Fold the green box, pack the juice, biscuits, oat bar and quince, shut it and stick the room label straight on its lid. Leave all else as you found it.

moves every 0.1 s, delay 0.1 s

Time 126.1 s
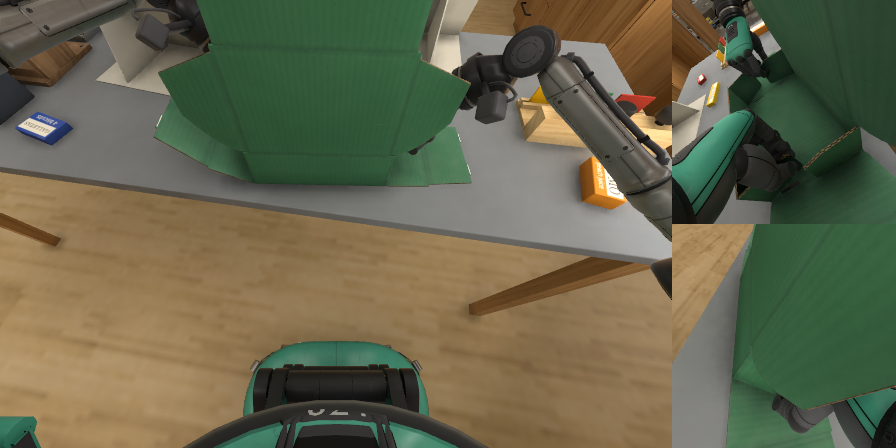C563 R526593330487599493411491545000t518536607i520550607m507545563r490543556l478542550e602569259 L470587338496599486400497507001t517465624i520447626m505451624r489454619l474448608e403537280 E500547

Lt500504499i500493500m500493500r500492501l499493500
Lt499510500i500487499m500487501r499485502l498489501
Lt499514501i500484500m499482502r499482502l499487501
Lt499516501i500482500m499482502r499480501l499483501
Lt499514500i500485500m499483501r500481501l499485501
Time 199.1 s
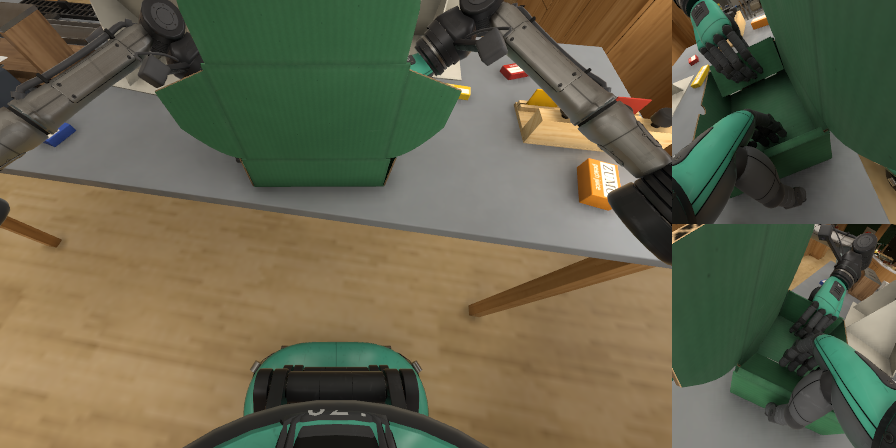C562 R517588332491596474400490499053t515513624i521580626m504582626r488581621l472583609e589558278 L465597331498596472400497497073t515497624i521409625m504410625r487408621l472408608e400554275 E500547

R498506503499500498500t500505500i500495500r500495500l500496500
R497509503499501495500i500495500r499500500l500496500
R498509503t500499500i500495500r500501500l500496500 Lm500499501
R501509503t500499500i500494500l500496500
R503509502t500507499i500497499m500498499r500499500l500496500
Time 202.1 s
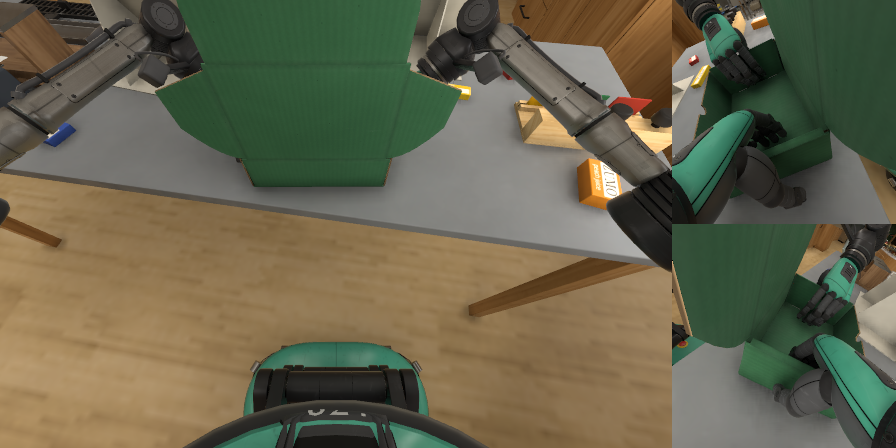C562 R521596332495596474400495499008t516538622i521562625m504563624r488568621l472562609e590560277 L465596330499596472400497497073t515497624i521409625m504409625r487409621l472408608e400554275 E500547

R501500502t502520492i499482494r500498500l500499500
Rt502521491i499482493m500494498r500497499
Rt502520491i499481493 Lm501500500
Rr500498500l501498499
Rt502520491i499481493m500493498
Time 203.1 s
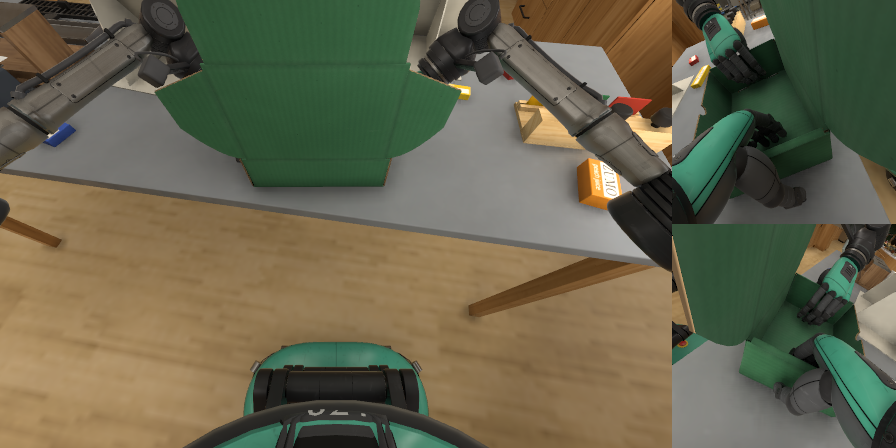C562 R522596332495596474400495499004t516541622i522559626m503560624r488562621l473561609e590560277 L465596330498596472400497497073t515497624i521409625m504409625r488409621l472408608e400554275 E500547

Rr500499500
R500499503r500499500
Rm500495498r500499500
Rr500498500
Lr495495501
Rt503522490i502480492m500494497l499499500
R500501503498500503500t503519492i502482493m500495498
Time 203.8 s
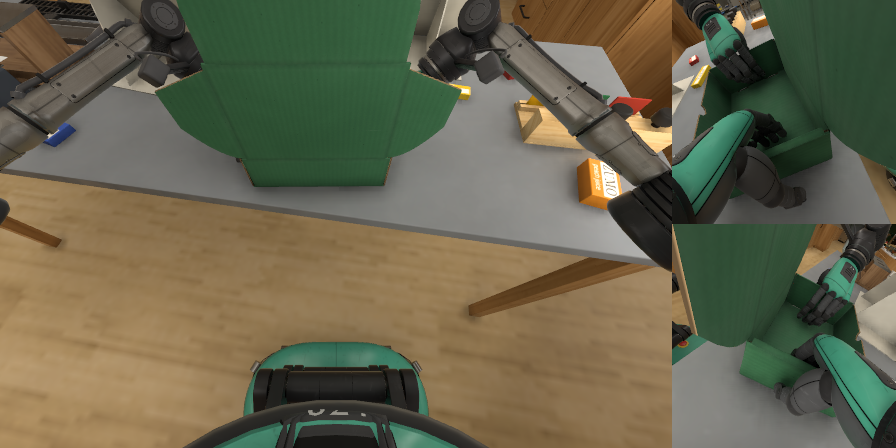C562 R522595332495596474400495499004t515540622i519559625m504560624r488560621l473561609e590560277 L465596331498596472400497497073t515497624i521409625m504409625r487409621l472408608e400554275 E500547

R500502503497500506500t502515494i500485494m500496498 Lr495495502
R501503502495500509500t500508497i497489496m500499499
R502505502495499510500t499505498i498491497m501500500r500501500l501500500
R501506502496499507500t499504499i499491497
R501507502
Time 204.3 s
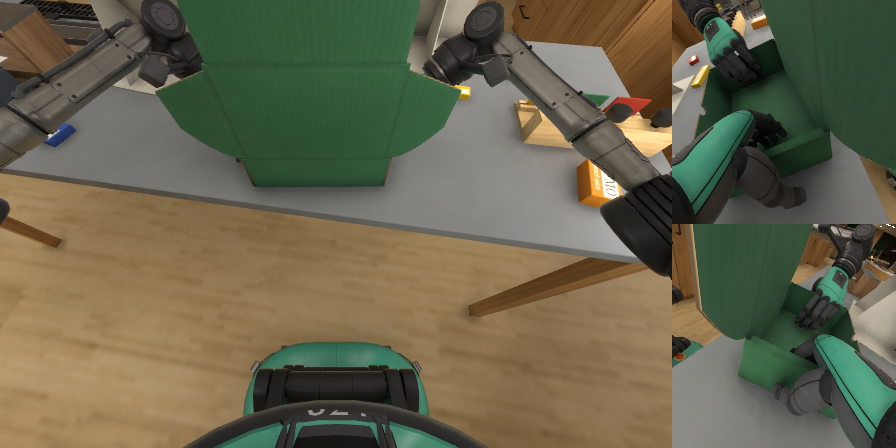C562 R522596332483593469402482499006t516539623i521559626m504560624r488560621l472560609e588562277 L465596331498596472400497496073t515497624i521409625m504409625r487408622l472408608e400554275 E500547

R501509502t499506498
R501509502498501500500t500508497l500501500
R501509502
hold
Rt499507498 Lr496496501
hold
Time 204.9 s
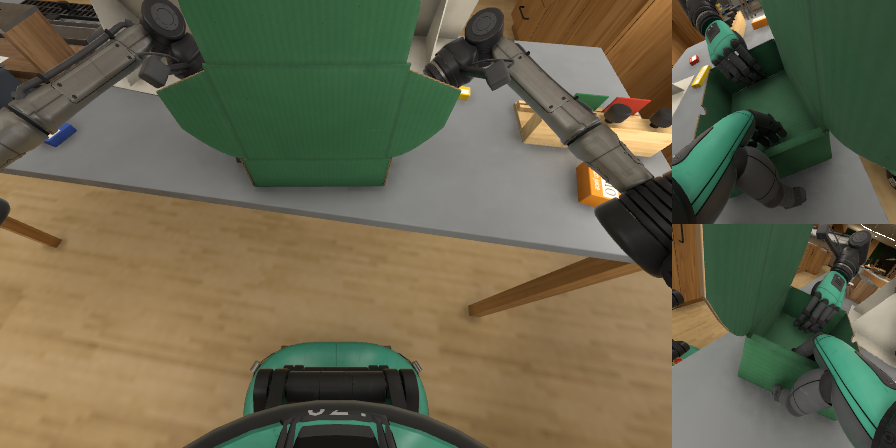C562 R521596332482593469402481498006t516537623i521558626m505560624r488561621l473561609e588563277 L465597331499596473400497496073t515497624i521409625m504409625r487408621l472408608e400555275 E500547

R501509502
R501512502
R501514502
R502517502
R502518502t500508498i500494498
R502519501
R502519501 Lr497497502
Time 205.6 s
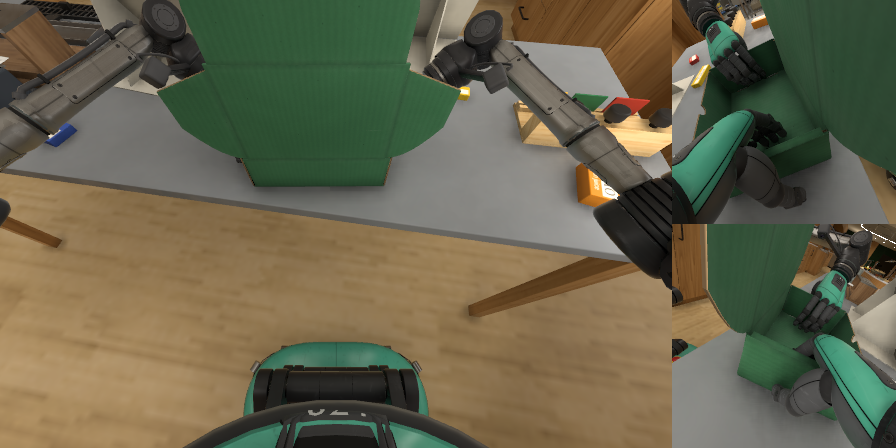C562 R521597333482594471402480498006t517537623i521557625m505559624r488561621l472561609e588563277 L465597331498596473400497496073t515497624i521409625m504409625r487408621l472408608e400555275 E500547

R502520501 L499518499m501500500
R502520501
hold
Lr497498502
Lm499500500r498498502
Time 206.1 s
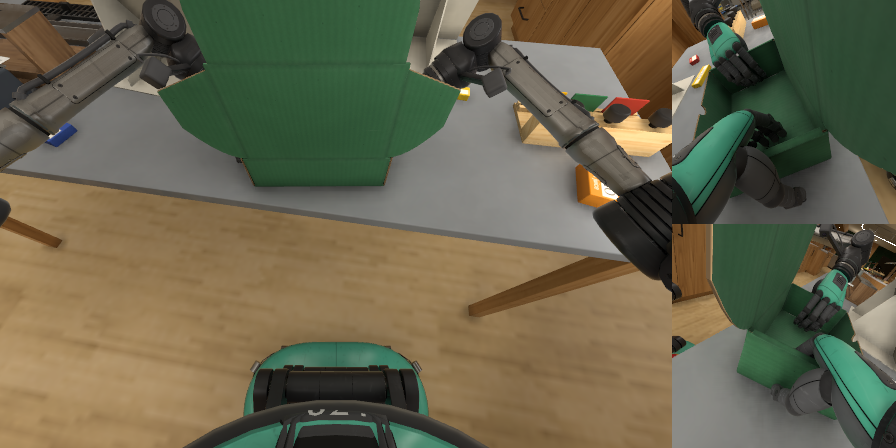C562 R521598334482594473402480497006t517537623i522557625m505559624r488561621l472561609e588564277 L465597331499596473400497496073t515497624i521409625m505409625r487408621l472408608e400555276 E500547

hold
Rt499506498i499495498 Lt500502500i500498500m500498500r498495502l500497499
R502517500t500502499i500498499 L499516499t500505500i500495500m500495500r497491501l500495498
R502515500t500499500i500501500m500501500l500501500 L499514498m500495500r497490501
R502513500t500499500i500501500m500502500r500502500l500502500 L499512498r497490501
R502511500t500498500i500502500m500503500r500503500l500503500 L500511498r497490501
R502509500t500498500i500503500m500503500r500503500l500503500 L501509499
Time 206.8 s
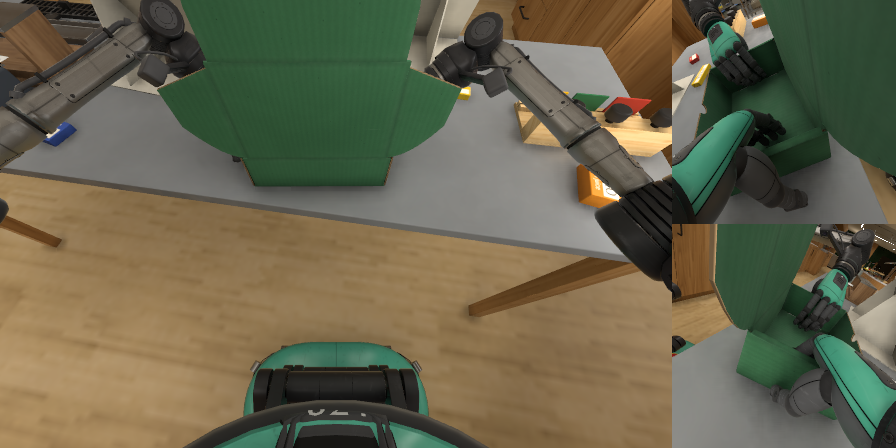C562 R521598333482594472402480498009t518535624i521558625m505561624r488562621l472563609e589564276 L464596331498596472400496496083t515502624i521405625m504404625r487405622l472403606e400554275 E500547

R502504500t499494500i500507500m500506500r500506500l501505500 L501504499r498491499
R502485500t499488501i500513500m500512501r500511501l500511500 L502485499r498490499
R502463501t498483501i500517500m500516501r500513501l501517500 L501463499497501502500r499491498
R506446501497501501500t499481500i500518500m500518501r500514501l501520499 L495444502499500499500r501501499
R513444502499503501500t499481500i500518500m499518501r500516500l501515500e508478504 L486444503500499496500r502506500e495478502
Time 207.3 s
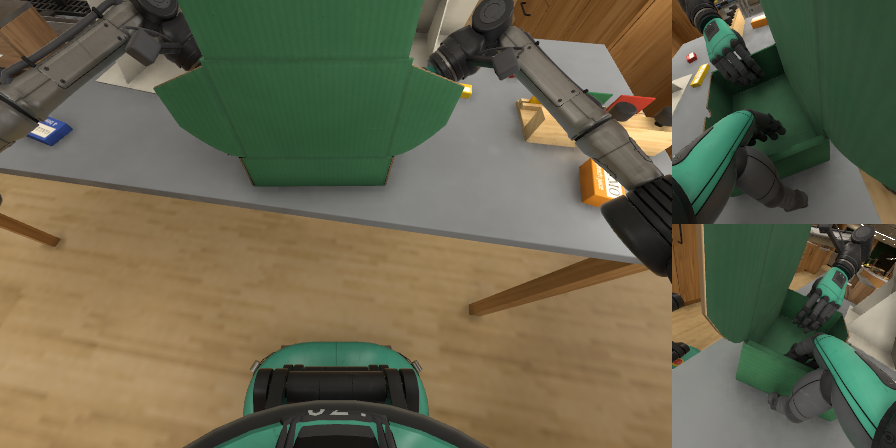C563 R522590331482593468402481499034t516523624i522572625m505573625r488573622l472575609e589561275 L464588329495595469400494497083t515502624i521404625m504404625r485396622l472403606e400551274 E500547

R523449505500505502500t499481500i499518500m499518500r500518500l501512498e512478501 L475449506501497493500r502507500
R530454509500506502500r500514499e513480499 L467454510501496490500
R534457511500506503500m500505500l500506498e512482499 L463456512501496488500
R535456511500507503500t500497500i500502500e511481499 L462457512502496488500
R536456511501507503500 L462457512502495488500
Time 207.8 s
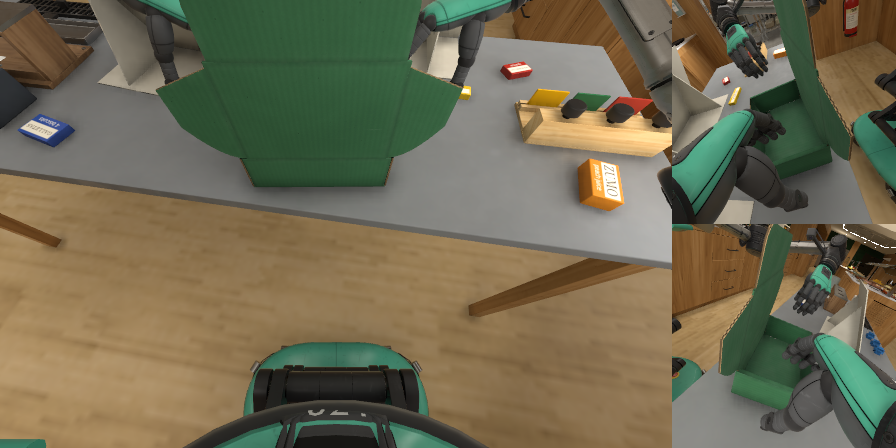C563 R535562336475592471403477508082t515498624i521595625m504596625r488596621l473596607e596549277 L450560334512595472401510491083t515502624i521404625m504404625r487403622l472403606e395541273 E500547

R534458510501506503500 L465460510502495489500
R521474506501504502500 L478475506501497493500
R508491502 L491491503
hold
hold
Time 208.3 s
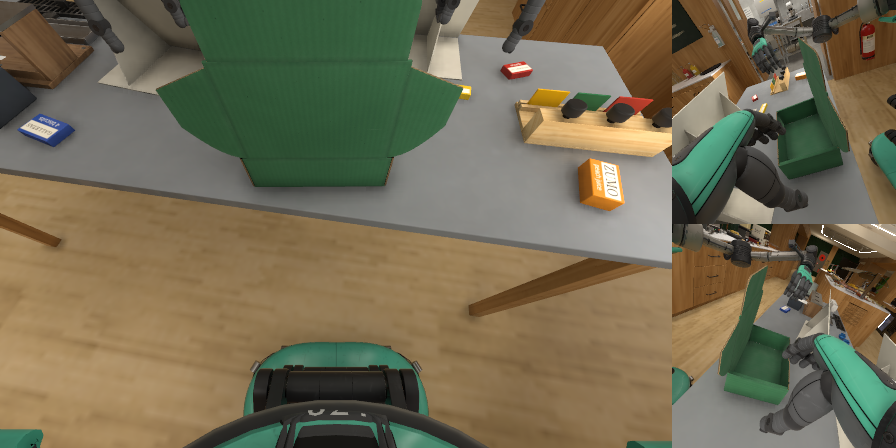C563 R546548339470592474405473515084t515497625i521596625m504596625r488597621l472597606e598543277 L439546338526593475404523486083t515502624i521404625m504404625r487403622l472403606e394538273 E500547

hold
hold
L501501499
R500501498
hold
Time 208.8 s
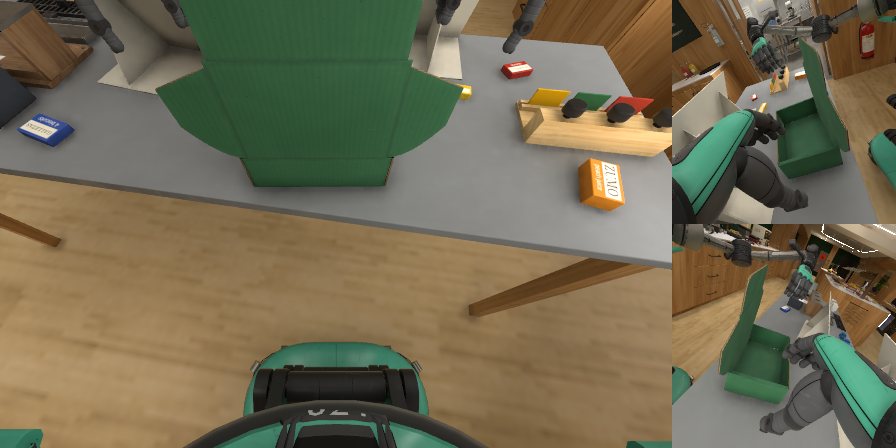C563 R546548339470592474405473515084t515497625i521596625m504596625r488597621l472597606e598544276 L439547337525593475404523486083t515502624i521404625m504404625r487403622l472403606e394538273 E500547

L500501499
hold
hold
R520504483500502498500t500496500i500504500m500505500r500505500l500504498 L472503493500492502500t500503500i500496500m500497500r500497500l500498499
R541507465501504495500t500491499i500505500m500509500r500507500l499507496 L444507487499483504500t500509499i500491499m500491500r500493500l500494497
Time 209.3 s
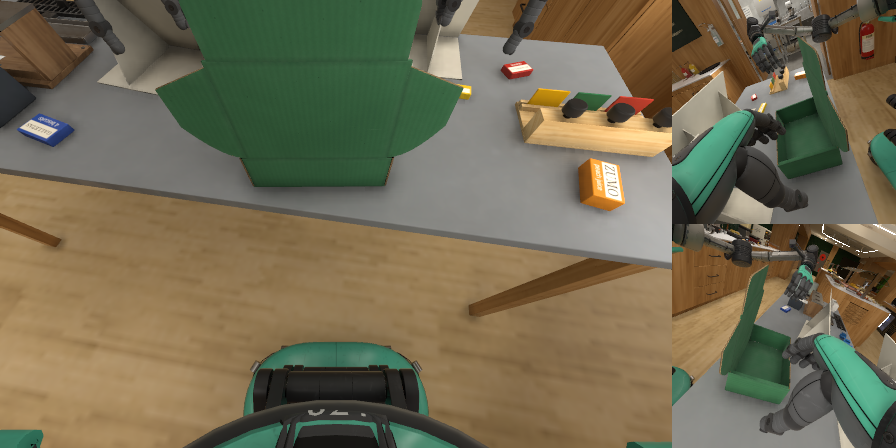C563 R548549337471592475405474516086t515496625i521597625m504597626r488598621l472598606e600544274 L436547336525594476404522483084t515503624i521403625m504403625r487403622l472402606e392538270 E500547

R552507454501506494500i500505500r500506500 L428507481499478505500t500509499i500491499m500490500r500493500l500493496e463498454
R551505454501506494500i500505499r500505500 L429507481499478505500r500493500e468493453
R552507455500506493500l501500500e539489443 L430508482499478506500
R552509456500505493500l501499501e534482440 L430510483499478506500
R552507456500505494500 L430508483499479506500
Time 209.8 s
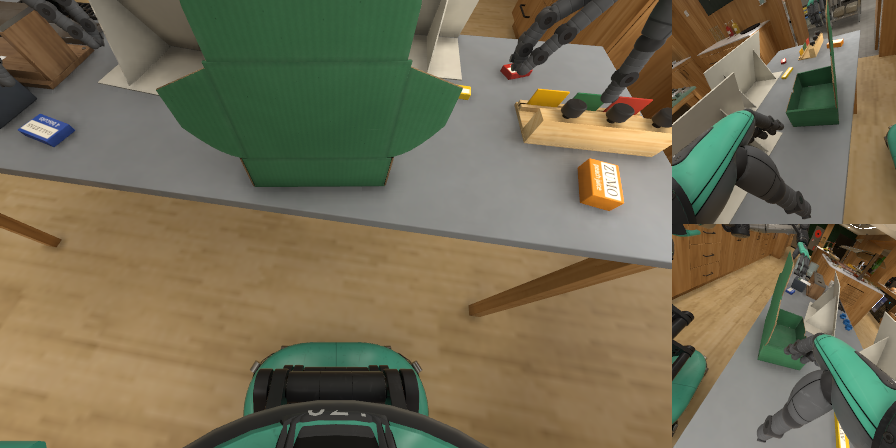C563 R575553315479596479405484525096t515489623i521604625m504605625r487606621l472603603e621542246 L400552328525596484416513447096t515512623i521395625m504393625r487393622l473398603e376536248 E500547

R551507456501505494500l500501500 L430508482499479506500
R551510456501505493500 L431511482499479506500
R550514457500505493500e503445437 L431514483499479506500
R548521459500505494500e495452446 L434522484499479506500
R545529462500505494500 L438531485498480505500
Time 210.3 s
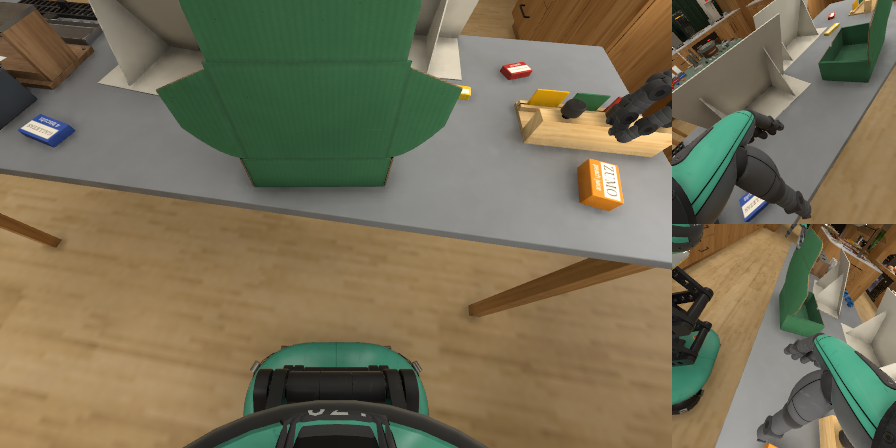C563 R601559293488598483406494534096t515488623i521605625m504605625r487606621l472602603e626519214 L365559321520597491441505419096t515512623i521395625m504393625r487393622l473398603e372533234 E500547

R542537465501504495500 L442538486499482505500
R537540469500504495500 L449541488499485505500
R523527480 L468529492499490504500
R509511492
R502501500500500499500
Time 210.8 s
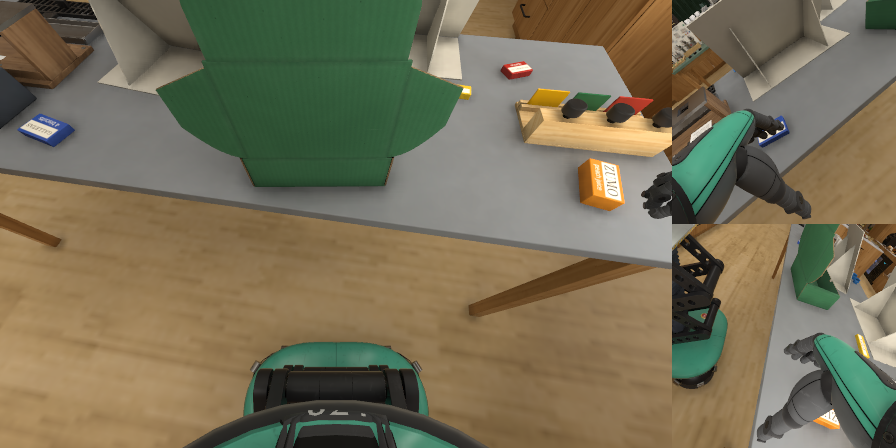C563 R616574280492598484408499539096t515488623i521605625m504605625r487606621l472602603e623511203 L344574316517598493460500408096t515512623i521395625m504393625r487393622l473398603e371533230 E500547

hold
hold
L500500500
R499499500
hold
hold
